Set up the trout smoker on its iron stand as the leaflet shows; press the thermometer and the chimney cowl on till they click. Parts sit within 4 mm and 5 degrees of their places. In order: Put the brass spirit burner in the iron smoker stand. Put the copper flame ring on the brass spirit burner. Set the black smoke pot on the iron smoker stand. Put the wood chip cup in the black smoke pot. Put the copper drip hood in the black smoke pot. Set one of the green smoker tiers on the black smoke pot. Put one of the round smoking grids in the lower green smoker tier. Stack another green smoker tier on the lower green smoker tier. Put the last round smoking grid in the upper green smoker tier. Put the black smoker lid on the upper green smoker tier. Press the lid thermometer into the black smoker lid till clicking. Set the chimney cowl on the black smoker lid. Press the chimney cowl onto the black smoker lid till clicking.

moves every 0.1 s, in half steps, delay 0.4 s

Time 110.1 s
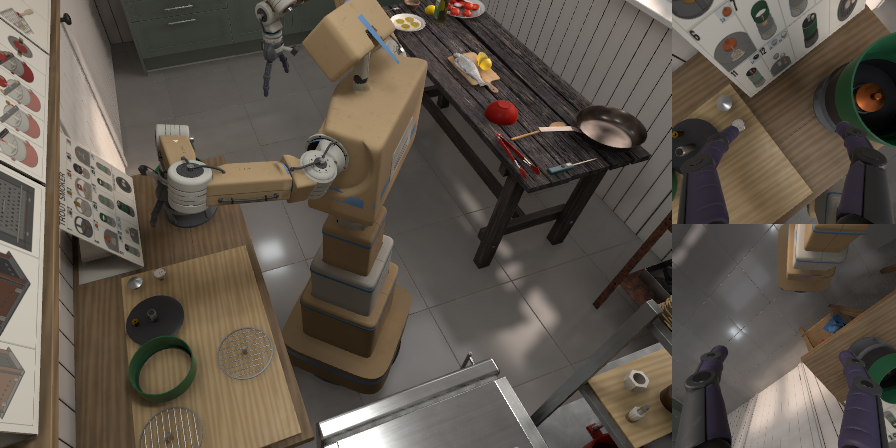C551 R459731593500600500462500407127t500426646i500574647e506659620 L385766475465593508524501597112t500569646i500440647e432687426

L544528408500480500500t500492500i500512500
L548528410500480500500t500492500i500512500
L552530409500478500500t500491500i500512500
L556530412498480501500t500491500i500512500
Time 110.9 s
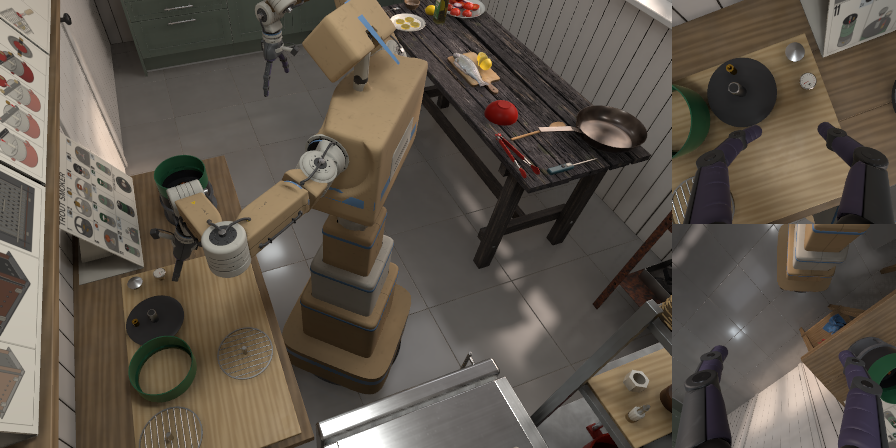C551 R459731593500600500462500407127t500426646i500574647e506659620 L402780434464593498493500600062t500546646i500468647e455702395

L575530428498480501500t500497499i500506499e594504475
L576528430498480501500t500488496i500520493
L580528432500480500500t500495499i500506499
L583528434500480500500t500486497i500513495e610514498
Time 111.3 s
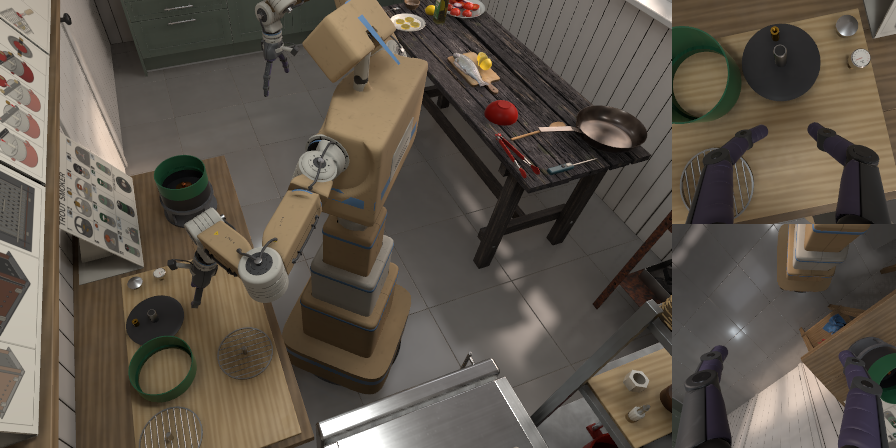C551 R459731593500600500462500407127t500426646i500574647e506659620 L416787417464593492479500598044t500534646i500474647e474710385

L584528439498482501500t500502502i500488503e611516507
L583528444498484501500e604518519
L571522455500486500500
L552516470500490500500e559498513
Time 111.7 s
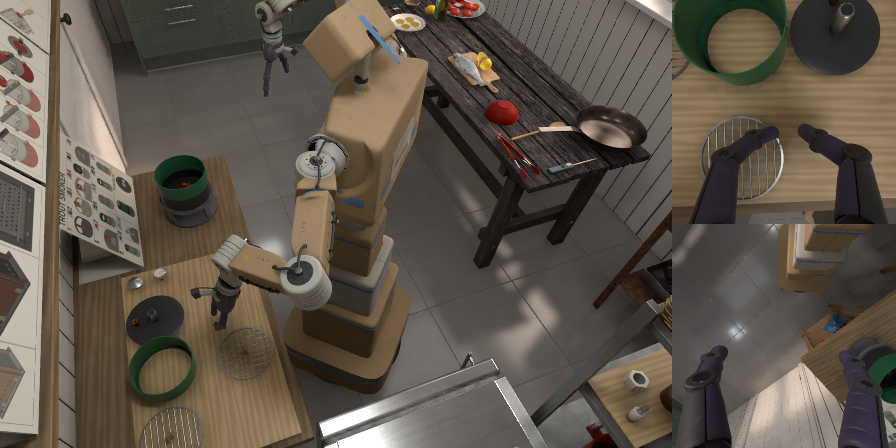C551 R459731593500600500462500407127t500426646i500574647e506659620 L432794401466593487465500594022t500524644i500486644e496711382

L529508485500494500500i500498501e528492505
L511500495
hold
hold
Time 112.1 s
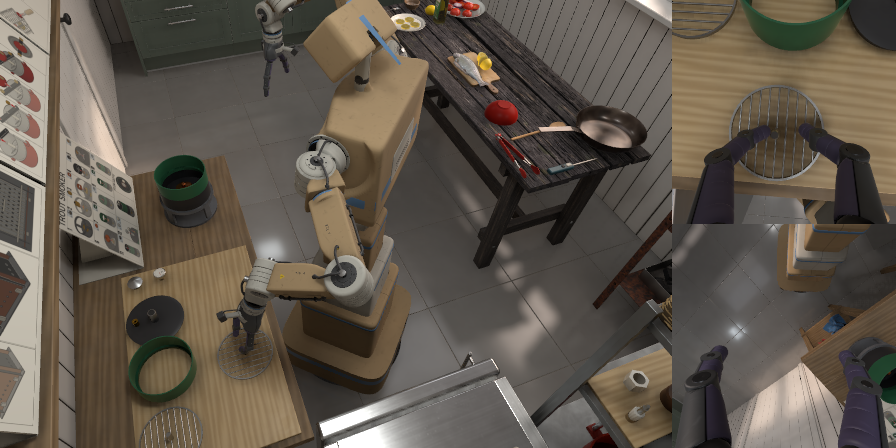C551 R459731593500600500462500407127t500426646i500574647e506659619 L448800390467593483454500589033t500526646i500476646e518714385

hold
hold
hold
L502496503
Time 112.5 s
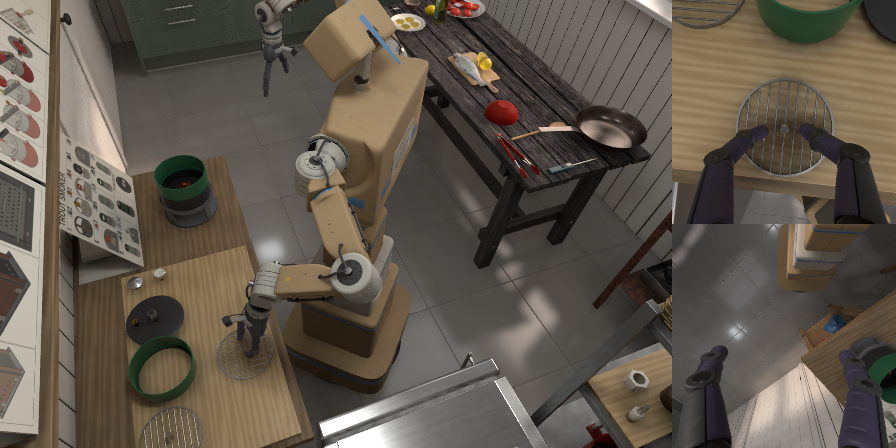C551 R459731593500600500462500407127t500426646i500574647e505659619 L450800389467593482453500588035t500526646i500474647e522713386

hold
hold
hold
L500516500t500488500i500512500e491502497
L499534498e485506496
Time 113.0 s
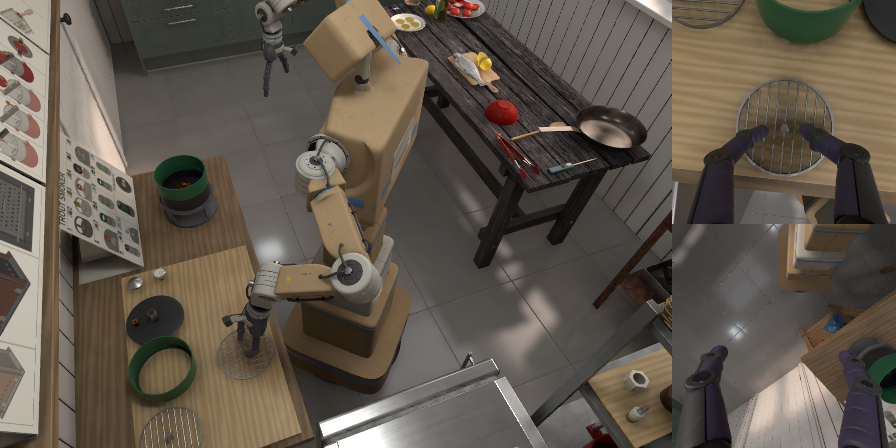C551 R459731593500600500462500407127t500426646i500574647e506659619 L450800389467593482453500588035t500526646i500474647e522713386

L501526497t500488500i500513500e492504496
Lt500497499i500505498e499500498
Lt500492497i500512495
Lt500487494i500518491
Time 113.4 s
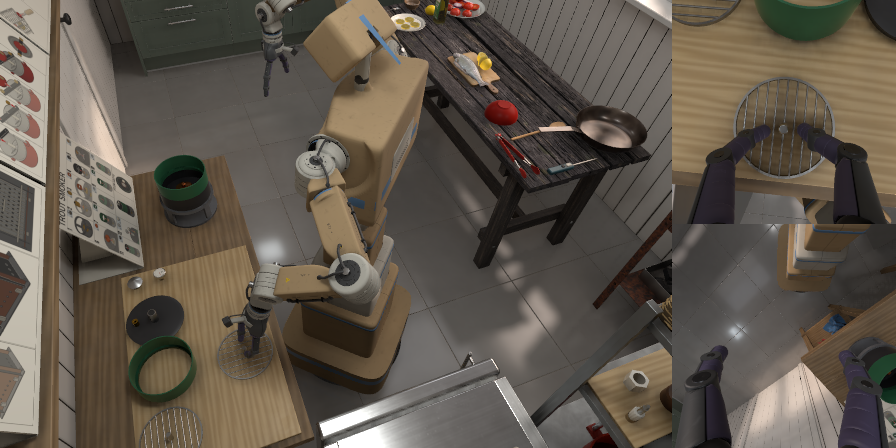C551 R459731593500600500462500407127t500426646i500574647e506659619 L450803389467593482453500588024t500520646i500479647e521713386

Lt500484493i500522490
hold
L501492502
L498472501e487468492
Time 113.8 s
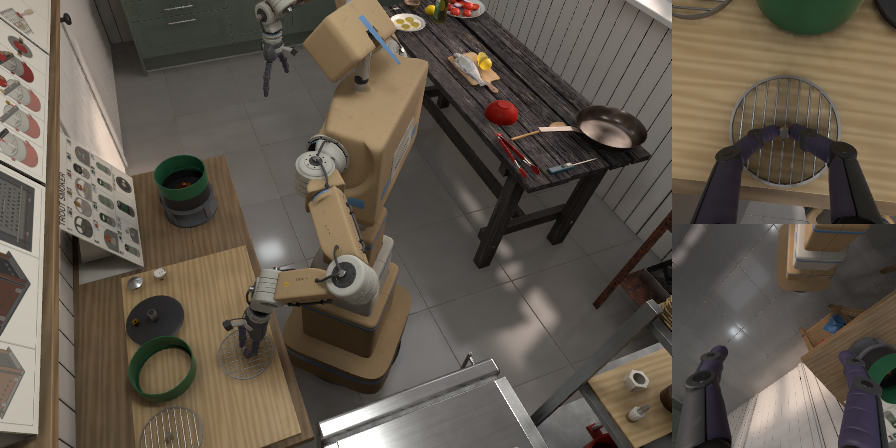C551 R459731593500600500462500407127t500426646i500574647e506659619 L450806389467593482453500588009t500513645i500488646e520714386

L492448503t500490496i500514494e476446490
L469432504t500494498i500508497
L442426507t500493497i500509496
L425430510500502500500t500491496i500512495
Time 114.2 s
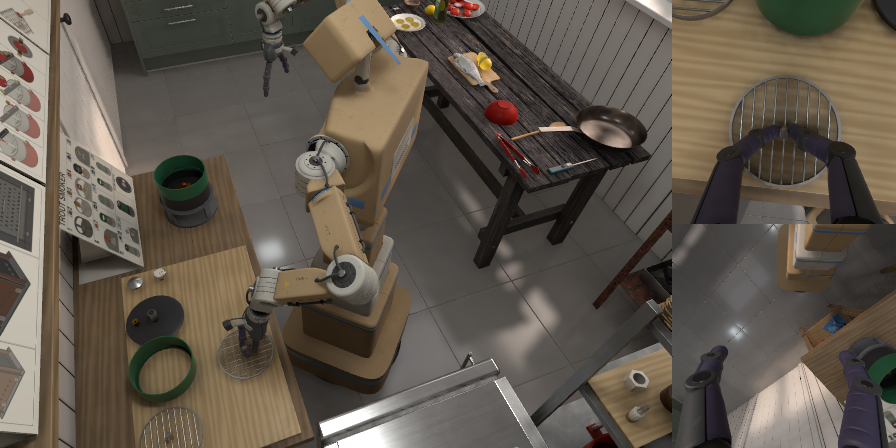C551 R459731593500600500462500407127t500426646i500574647e506659619 L450805389467593482453500588007t500512645i500489646e520714385

L416440511t500489495i500515494
L408450514t500488495i500517493
L401456518498500501500t500487494i500519491e397512502
L399458522t500485493i500521490e399512510
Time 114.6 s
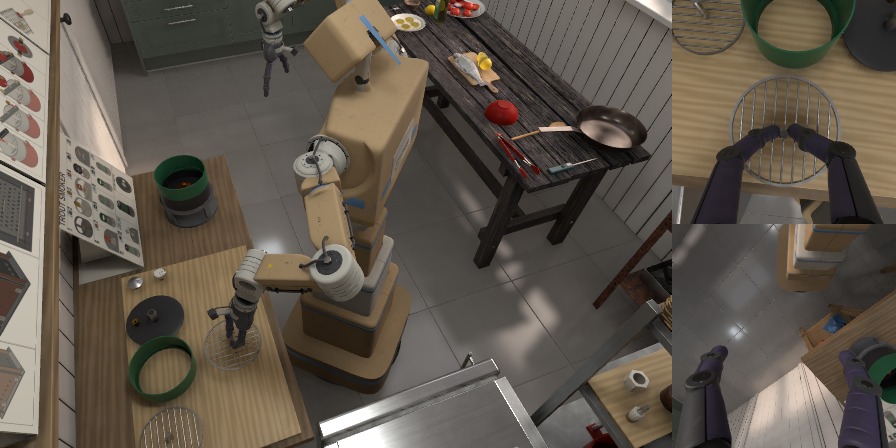C551 R459731593500600500462500407127t500426646i500574647e506659619 L441791390467593483453500588008t500512646i500488646e511703383

L397458523e397502519
L404462526498502501500i500521490
L408464531
L429470526
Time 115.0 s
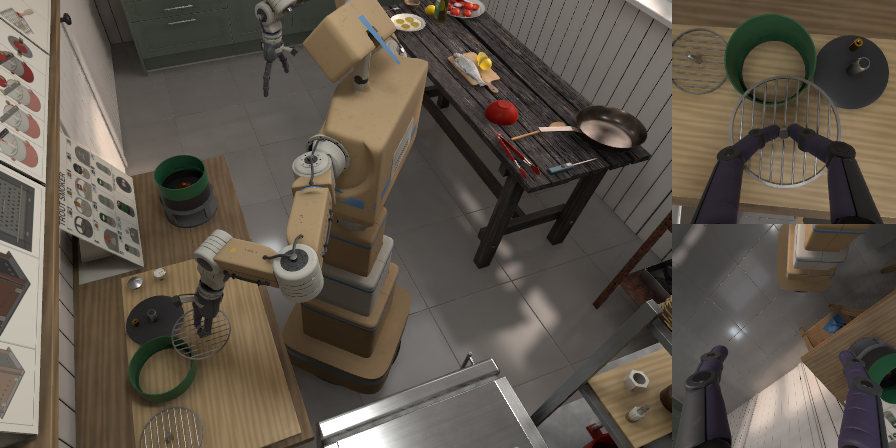C551 R459731593500600500462500407127t500426646i500574647e506659620 L420781392467593483454500589007t500512645i500489646e492702382

L453476520
L464480515
L467482515
Re497500495 L463482517500502500500e459496525
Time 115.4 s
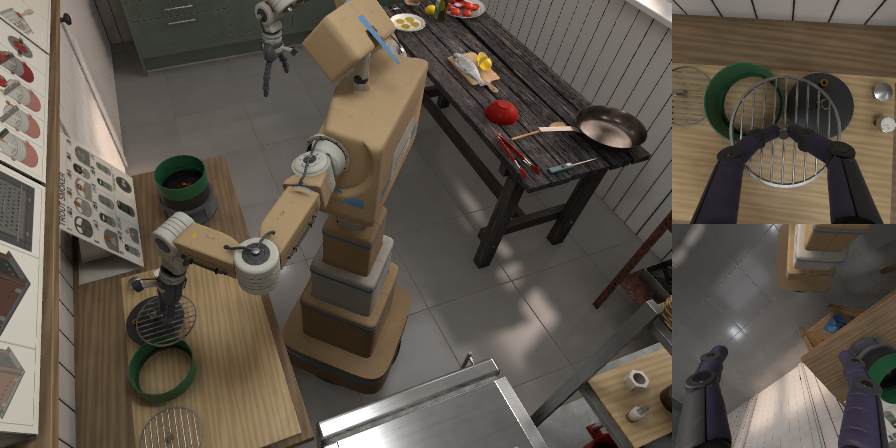C551 R459731593500600500462500407127t500426646i500574647e506659620 L399774398467593483455500589006t500512645i500489646e472703386

L445474530e443486541
L423462542e425472557
L417462556498502501500e420460571
L420460564e425452579
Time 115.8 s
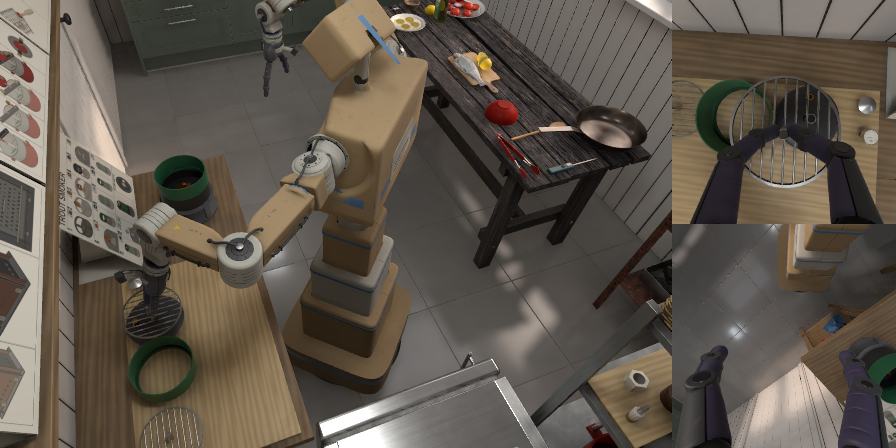C551 R459731593500600500462500407127t500426646i500574647e506659620 L391771401467593483455500589006t500512645i500489646e462704391

L427458571e429452589
L433458576498502501500e438454597
L442458585e447462603
L453458592499502503500e455466605
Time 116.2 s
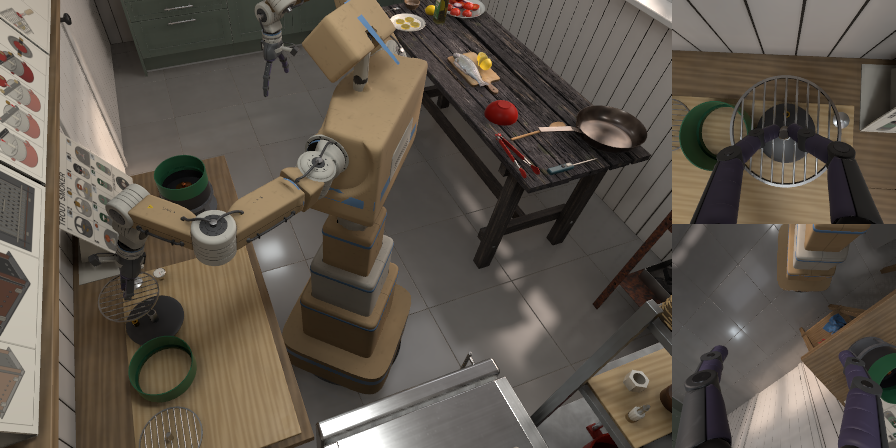C551 R459731593500600500462500407127t500426646i500574647e506659620 L374765410467593484456500590006t500512645i500489646e448699401

L468460599e466468603
L479462601498502501500e475472603
L491470605e483484596
L501480605501502502500
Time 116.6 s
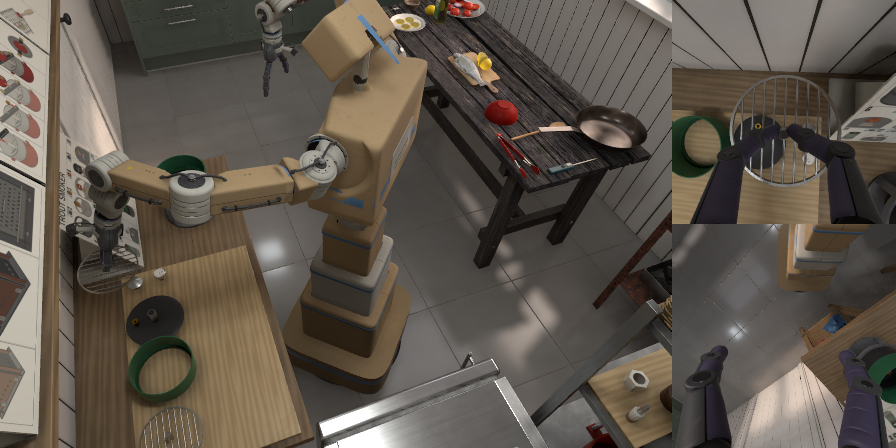C551 R459731593500600500462500407127t500426646i500574647e506659620 L359757427467593484457500590006t500512645i500489646e435689420

L513494605501502502500
L524506607500502500500
L530512605500502500500e498496569
L535512606500502500500e503494568
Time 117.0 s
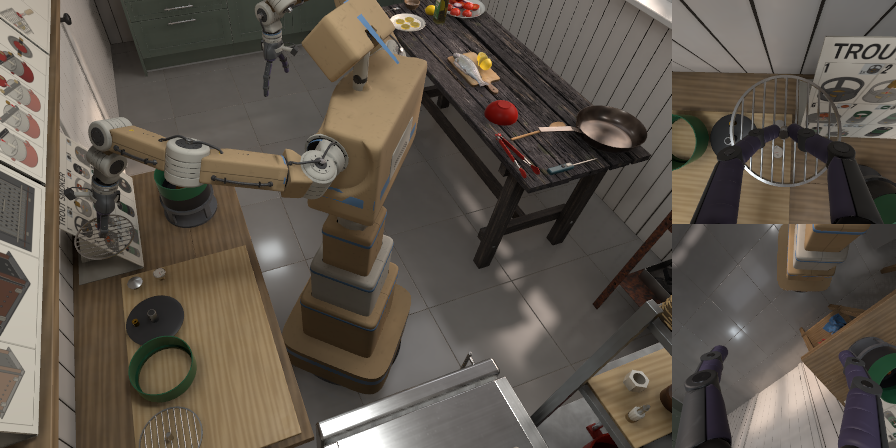C551 R459731593500600500462500407127t500426646i500574647e506658620 L354751448466593484458501591006t500512645i500489646e429683441

L543512604500502500500e504496567
L546512601e507498565
L550512596500502500500e509502567
L554512598e514504570
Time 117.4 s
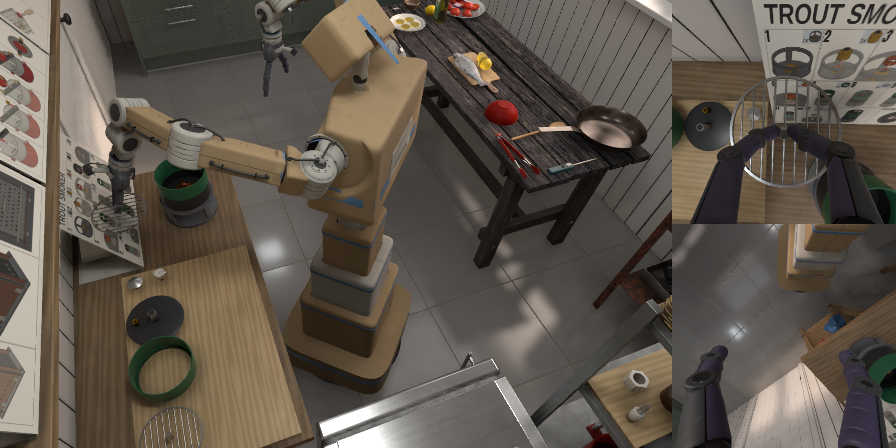C551 R459731593500600500462500407127t500426646i500574647e506659619 L358753471465593484459500591006t500512645i500489646e428682453

L558514596502502499500e518502573
L557512592
L560510590500502500500
L562512588e530508576
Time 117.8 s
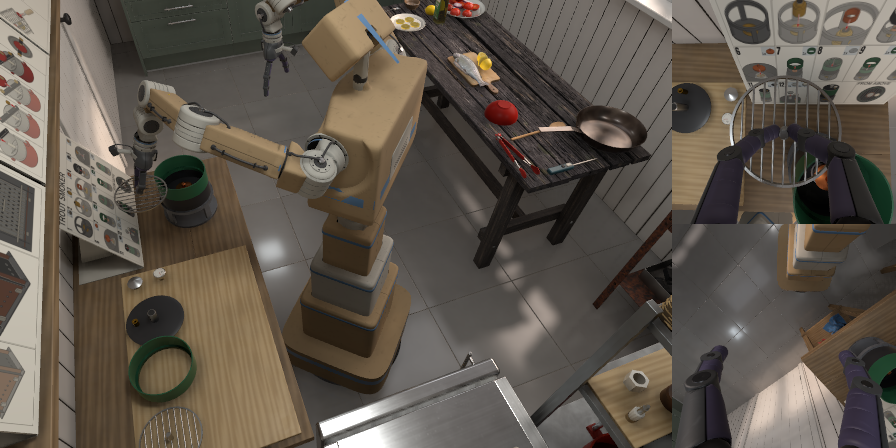C551 R459731593500600500462500407127t500426646i500574647e506658620 L367756493465592484461501592006t500512645i500489646e429681466

L554510572e530506566
L539506551
L523502528
hold
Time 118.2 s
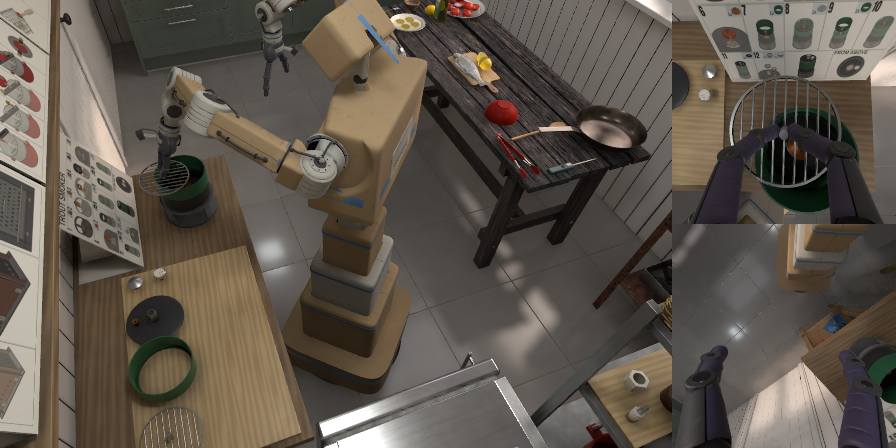C551 R459731593500600500462500407127t500426646i500574647e506659619 L378759513465592485462501592006t500512645i500489646e433681480

hold
hold
hold
hold
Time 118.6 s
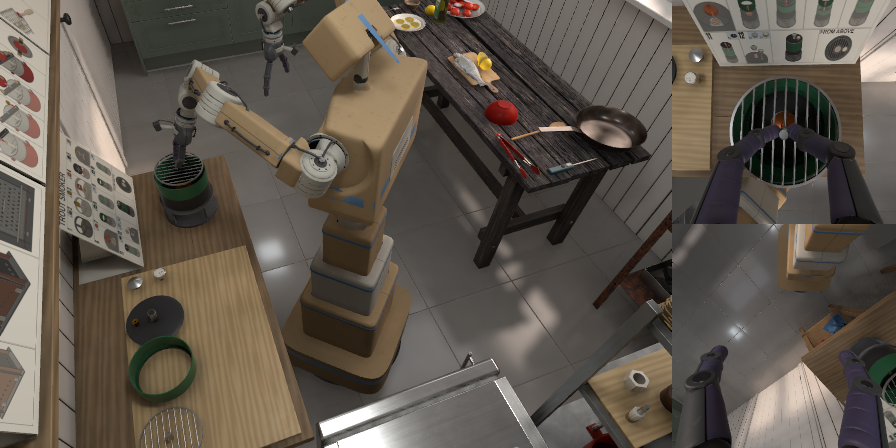C551 R459731593500600500462500407127t500426646i500574647e506659619 L385761524465592485462501592006t500512645i500489646e438682490

L504496495
L504498492
hold
hold
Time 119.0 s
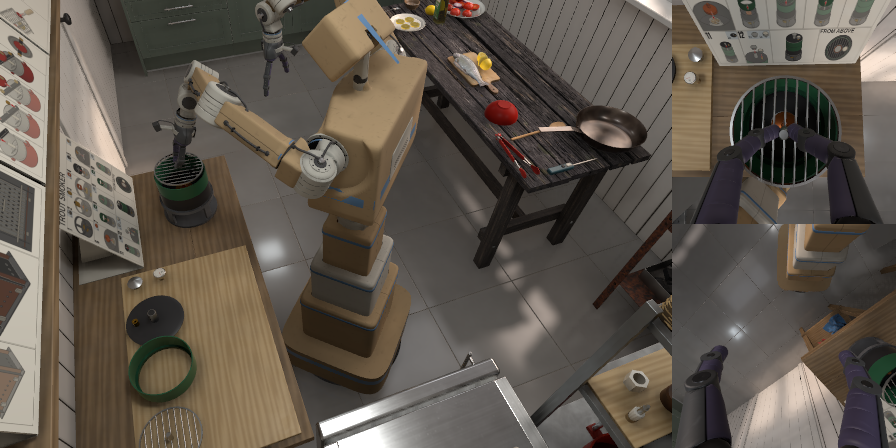C551 R459731593500600500462500407127t500426646i500574647e506659619 L384761523465593485462501592006t500512645i500489646e438682490

hold
L503500498500506500500
L502506496500510500500
L502512496500508500500
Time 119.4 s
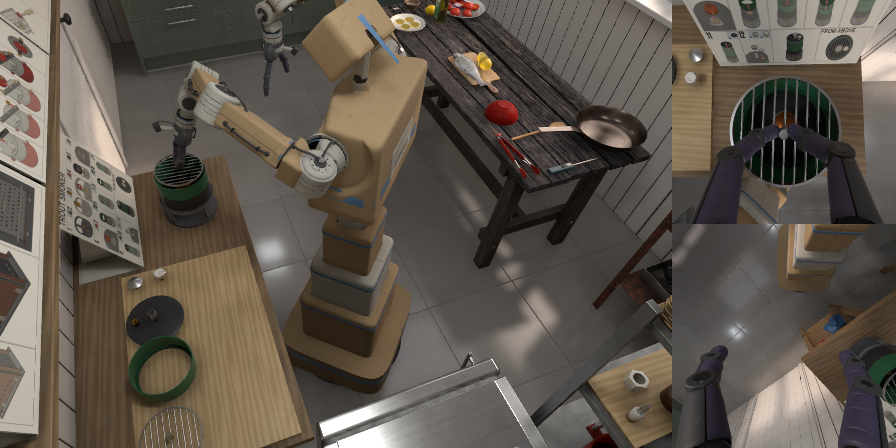C551 R459731593500600500462500407127t500426646i500574647e506659620 L385761523465593485462501592006t500512645i500489646e437682489

L502518496500506500500
L502524496500504500500
L503530498
L503536498
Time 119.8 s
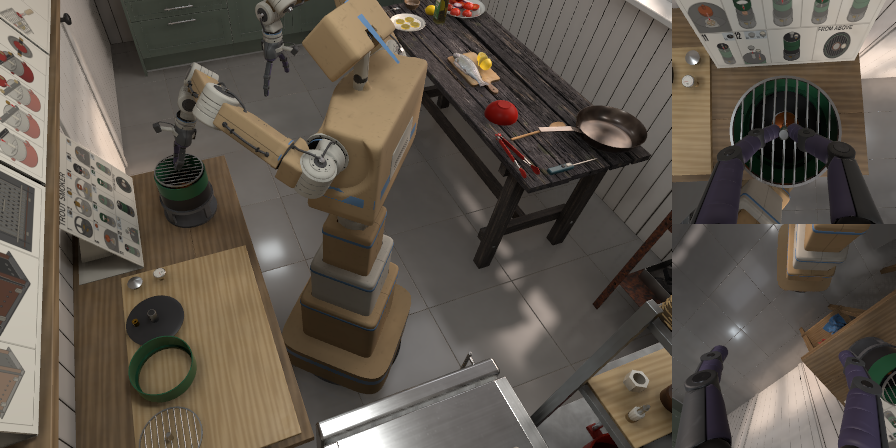C551 R459731593500600500462500407127t500426646i500574647e506659620 L384762523465593487466501594006t500512645i500489646e437682488

L503538498
L503532498
L503522498
L502510496
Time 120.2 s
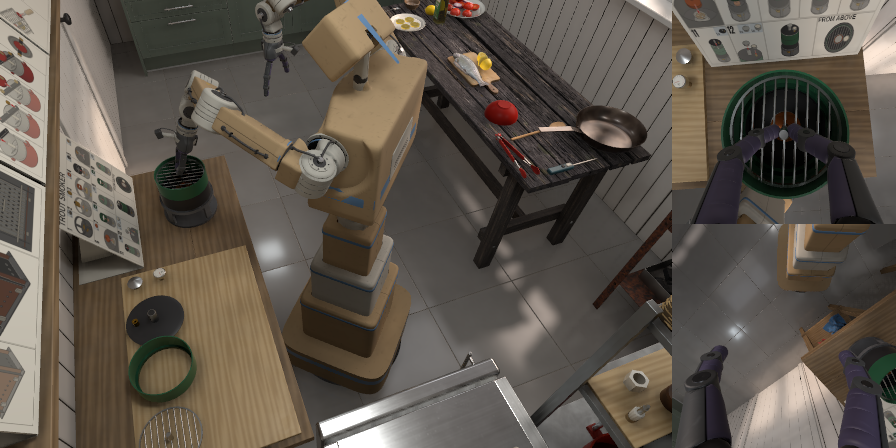C551 R459731593500600500462500407127t500426646i500574647e506659620 L384769523465593487468501595006t500512645i500489646e435685488

hold
hold
Lt500492497i500511496
L503496498t500499500i500501500
